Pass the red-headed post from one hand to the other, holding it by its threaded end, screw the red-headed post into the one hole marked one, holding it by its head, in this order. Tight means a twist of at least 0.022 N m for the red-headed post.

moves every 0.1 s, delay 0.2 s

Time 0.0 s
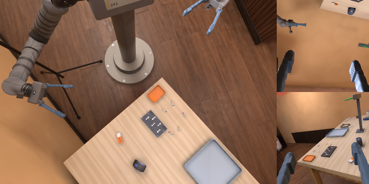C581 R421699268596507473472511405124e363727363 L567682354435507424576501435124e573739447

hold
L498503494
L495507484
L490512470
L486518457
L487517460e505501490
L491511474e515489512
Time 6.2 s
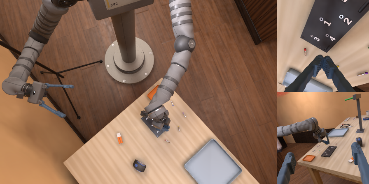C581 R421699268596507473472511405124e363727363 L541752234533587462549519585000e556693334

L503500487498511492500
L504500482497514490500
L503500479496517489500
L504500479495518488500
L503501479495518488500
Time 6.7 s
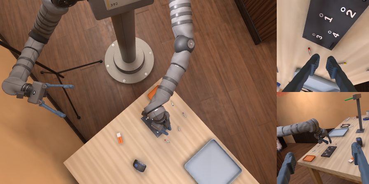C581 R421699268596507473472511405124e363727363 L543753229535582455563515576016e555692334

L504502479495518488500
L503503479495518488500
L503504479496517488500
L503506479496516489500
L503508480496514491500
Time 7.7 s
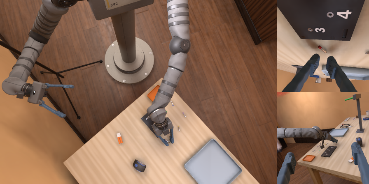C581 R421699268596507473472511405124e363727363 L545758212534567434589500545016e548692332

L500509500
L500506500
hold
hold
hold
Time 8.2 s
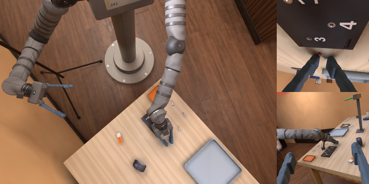C581 R421699268596507473472511405124e363727363 L545761212534567434589500545016e545693333

L501501500500500500492
hold
hold
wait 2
L500500500500500500497
hold
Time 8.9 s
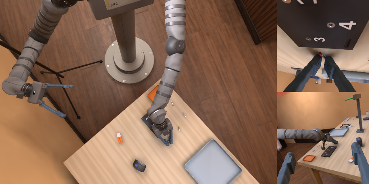C581 R421699268596507473472511405124e363727363 L546761212534567434589500545007e545693333

hold
hold
hold
L500503500
L500504500
hold
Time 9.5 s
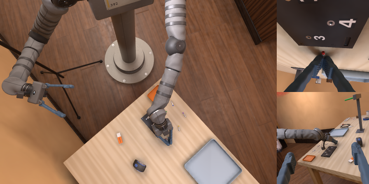C581 R421699268596507473472511405124e363727363 L546761212534567433589500545000e545693332

hold
hold
hold
hold
hold
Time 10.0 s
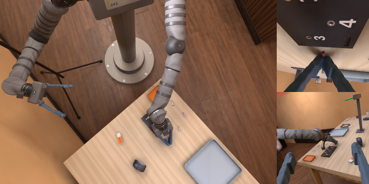C581 R421699268596507473472511405124e363727363 L546761212534567433589500545000e545693332

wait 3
L500500500
L500496500500500500504
L500495500
hold
hold
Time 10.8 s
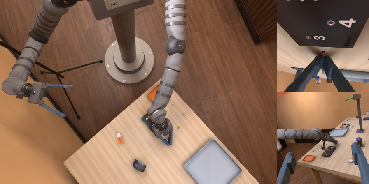C581 R421699268596507473472511405124e363727363 L546760212534567434589500545000e546693332

hold
L500499500500500500490
hold
L500500500
hold
hold
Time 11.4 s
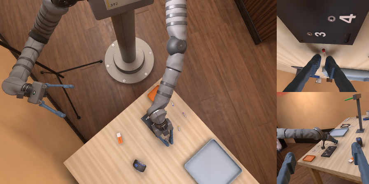C581 R421699268596507473472511405124e363727363 L546759212534567433589500545007e546693332

hold
L500500500500500500507
hold
hold
hold
hold
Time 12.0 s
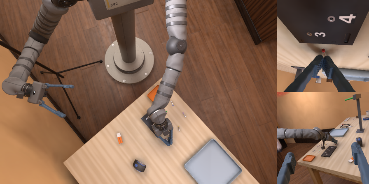C581 R421699268596507473472511405124e363727363 L546759212534567433589500545004e546693332

hold
L500504500
L500508500
L501508502501500501500
L502505503501499501500
L505502506502497501500
L507502508503496501500
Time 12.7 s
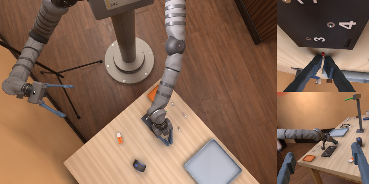C581 R421699268596507473472511405124e363727363 L546761212534567434589500545004e545693333

L508502510504496502500
L508502511503496502500
L508502511503495502500
L508502511503495501500
L507502511504495502500
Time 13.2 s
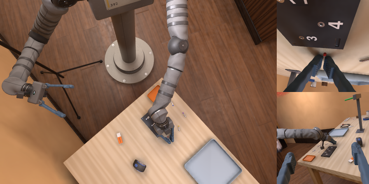C581 R421699268596507473472511405124e363727363 L549761216536570439586500550004e550694333

L507502511504496502500
L506502509503496502500
L505502507502497501500
L503502505
hold
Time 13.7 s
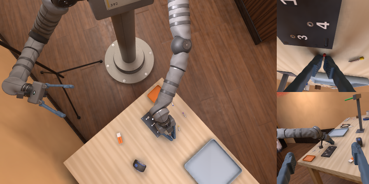C581 R421699268596507473472511405124e363727363 L551762220537574444583500556004e552694334

hold
hold
L502502501501500500500
L504502502e504497499
L507502504502500501500
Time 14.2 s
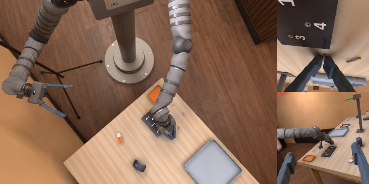C581 R421699268596507473472511405124e363727363 L551762221538574444583500556004e553694334

L509502506503500502500
L511503507504500503500
L511503506505500503500
L511503506505500503500
L509503506505500503500
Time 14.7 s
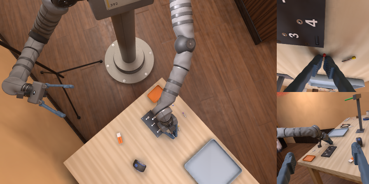C581 R421699268596507473472511405124e363727363 L554762223535578448583500556004e557693334

L508503506505500502500
L505503506504500502500
L502503506503500502500
L499503507504500502500
L496503509505500503500
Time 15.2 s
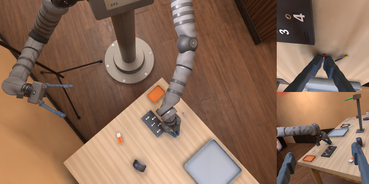C581 R421699268596507473472511405124e363727363 L556762225532582452583500556004e560692335

L493503510506500503500
L491503512506500504500
L490503513507500505500
L489503514507500505500
L489503515508500505500
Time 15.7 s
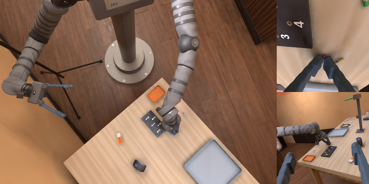C581 R421699268596507473472511405124e363727363 L554762229528587459583500556004e561692335

L489503515508500505500
L489503514508500505500
L490503513507500505500
L491503512507500504500
L492503510506500504500
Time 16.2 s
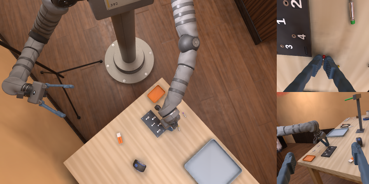C581 R421699268596507473472511405124e363727363 L550763235521593469583500556004e561692335

L494503508505500503500
hold
L497502503
hold
hold
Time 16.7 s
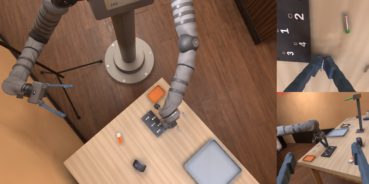C581 R421699268596507473472511405124e363727363 L548763238518595474583500556004e560691334

hold
L499500500
L499498500
L499494500
L500490500
hold
L500495499
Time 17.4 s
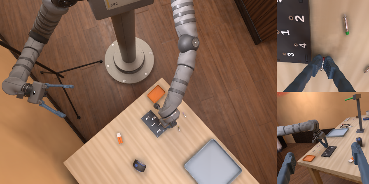C581 R421699268596507473472511405124e363727363 L548762238518595475583500556004e561691335

L500498499
hold
hold
hold
L498502504
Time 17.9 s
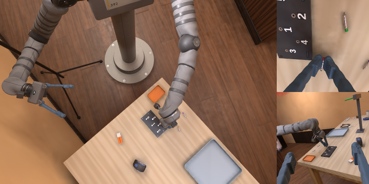C581 R421699268596507473472511405124e363727363 L548760238518595474583500556004e561691334

L496503507
L495506509
L495507507
L497507505
L498505502500500501504
hold
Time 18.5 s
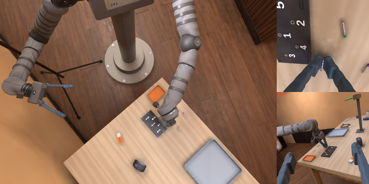C581 R421699268596507473472511405124e363727363 L546762241518595474583500556004e563693336

hold
hold
L500500501
L499494503
L498488505
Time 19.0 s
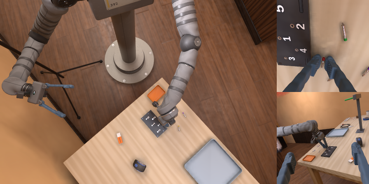C581 R421699268596507473472511405124e363727363 L546763241517595474583500556010e563693336

L495484508
L493485511500500499490
L490489515
L489492516e511500504
L493496512501500500500
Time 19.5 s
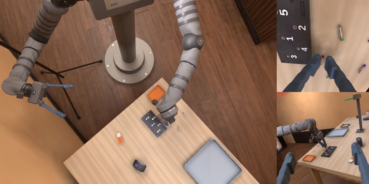C581 R421699268596507473472511405124e363727363 L544758244518595474583500556010e567693338

L497498506501500501504
hold
hold
L500500500
hold
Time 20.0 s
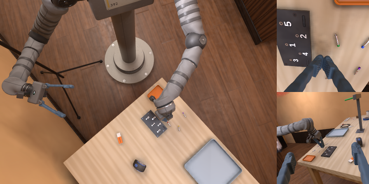C581 R421699268596507473472511405124e363727363 L541756248517595474583500556001e569693338

hold
L503500495
L506500490
L511501483
L514503478500501500500
L515505477
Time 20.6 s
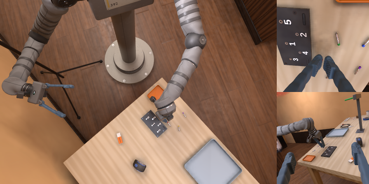C581 R421699268596507473472511405124e363727363 L543756246517595475583500556004e567692337

L513507479
L510509483
L507510488
L505509492
L503508496
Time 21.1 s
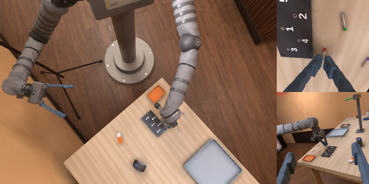C581 R421699268596507473472511405124e363727363 L548759237517595475583500556004e559689333

L501509498
L500510500
L500508500
hold
hold
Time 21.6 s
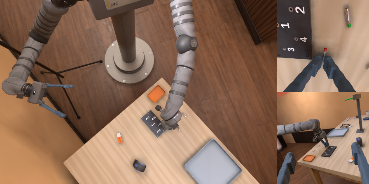C581 R421699268596507473472511405124e363727363 L549763236517595475583500556004e557690333

hold
L500512500
L500518500
L500519501500500500500
L500518501
L501509501
L501499501
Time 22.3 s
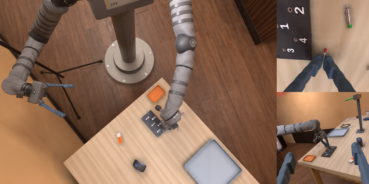C581 R421699268596507473472511405124e363727363 L549763236517595474583500555004e556690333

L500494501
L500490501
hold
L500495499
hold
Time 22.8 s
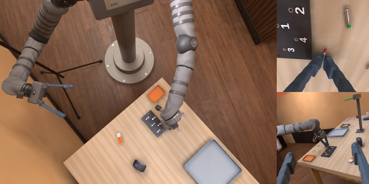C581 R421699268596507473472511405124e363727363 L549761236517595475583500555004e558690333

hold
L500499500
hold
hold
R510504499502500500500 L500495501500497501500
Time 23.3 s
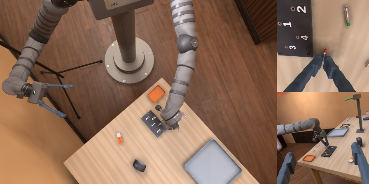C581 R421699268596507473472511405124e363727363 L549760236517595474583500556004e558689333

R522509497505501500500 L499491503500494503500
R539516494509502501500 L499488505500487506500
R550521492512502501500 L499489506501480509500
R558524492514502501500e521514490 L498491508502475510500
R560524491515502501500e524515488 L497492509502474511500
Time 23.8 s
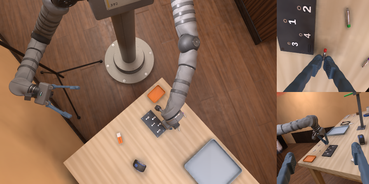C581 R432704266596510472471519406124e366730361 L549757237515596476575505566004e560689333

R561524491515503501500 L496494511501474512500
R552521492512503501500 L498496510501477510500
R533513495508502501500 L498498507
hold
hold
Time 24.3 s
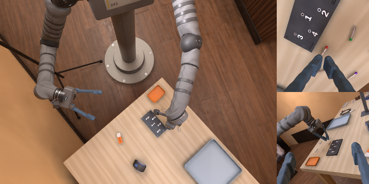C581 R455713263595517472468536413124e375735356 L548754241507598482547513587004e562689334

R500500500500500500500
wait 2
R500500500 L498500502500503499500
L497501503500506497500
L494502506500511494500
L492502507499514492500
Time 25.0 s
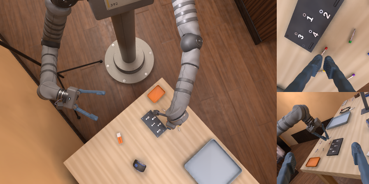C581 R456713263594517472468537413124e376735356 L547754242507598482547512587004e563689334

L491502509499516492500
L491502510500517491500
L490502509500517491500
L490502509500517491500
L492502508500514493500
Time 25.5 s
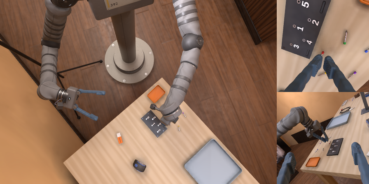C581 R456713263594517472468537413124e376735356 L544755245514597479566506575004e565692336

L494502506500511495500
L496502504500507497500
hold
L500500500
hold
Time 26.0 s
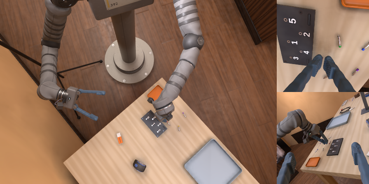C581 R456713263594517472468537413124e376735356 L541756248519595476578500562004e567694338

hold
hold
L504500494
L509501488
L515503480
L518507476
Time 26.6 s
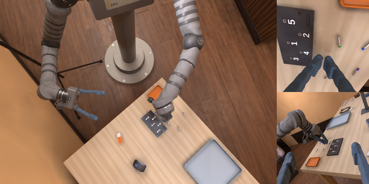C581 R456713263594517472468537413124e376735356 L542756247519595476579500562004e566694337

L517511478
L513513483
L508512489
L504510494
L501510498
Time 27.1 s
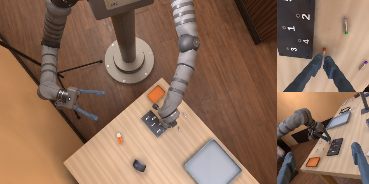C581 R456713263594517472467537413124e376735356 L548760238519595476579500562004e558690334

L500511500
L500509500
hold
hold
hold
